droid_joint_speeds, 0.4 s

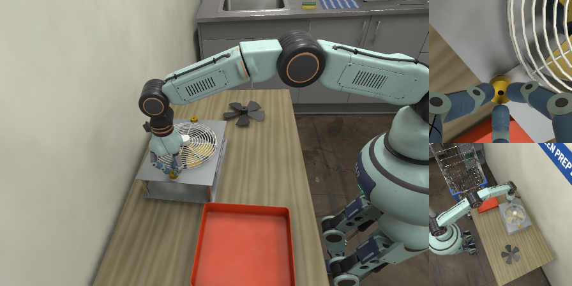R joints -6 60 44 -1 71 167, 677 75 944, 0 0 -100, -94 -34 0, 15, tips 0 -15 147, 13 7 147, -14 8 147. Torso joints 303. Base. Camera 449 660 1563, 11 -75 -65, -99 -9 -7

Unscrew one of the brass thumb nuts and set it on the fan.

[0.00, 0.03, 0.00, 0.01, -0.03, -0.58, 0.89, 0.000, 0.000, 0.000, 0.000, 0.000, 0.000, 0.000, 0.000, 0.000, 0.000, 0.000, 0.000, 0.000]
